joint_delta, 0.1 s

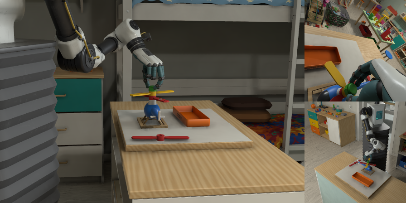R joints 29 -3 73 -41 -109 95, 464 -320 172, 0 0 -100, -26 -97 0, 23, tips 15 27 125, 24 66 126, 6 65 126, -10 40 66, -21 39 60. Torso joints 453. Base. Camera -952 -856 419, 92 35 -20, 36 -93 2

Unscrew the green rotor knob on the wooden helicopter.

R498499496502504503485t501507498i500496500m500496498r500500499l500500500 B500500500
